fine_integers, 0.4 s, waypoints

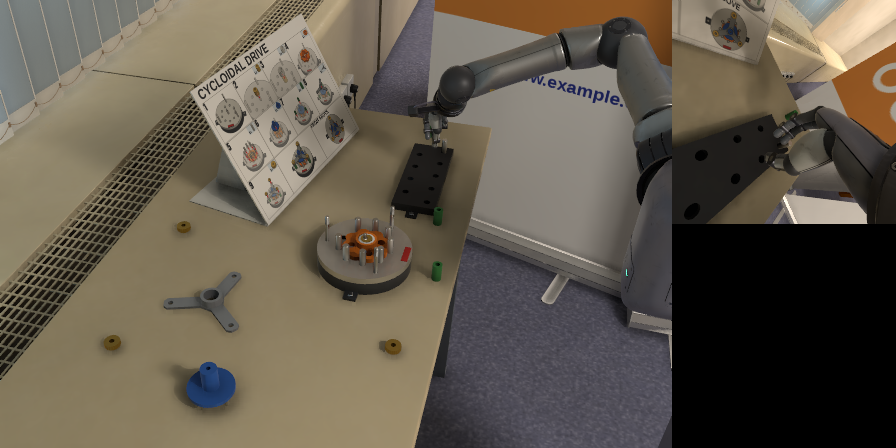R 491 -443 84, 0 0 -100, 38 -92 0, 22, tips 13 22 104, 20 56 105, 5 57 105, -9 34 55. Base. Camera 306 917 903, 22 -76 -61, -96 -28 0
49127,-44277,8427,-30784,-6162,-30,2202,1260,2190,10443,2030,5649,10517,533,5655,10493,-888,3413,5518,0,0,0

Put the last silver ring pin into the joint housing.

47281,-50291,6419,-30774,-6580,-41,2224,1268,2167,10445,2031,5597,10519,530,5656,10480,-886,3412,5528,5,-2,1
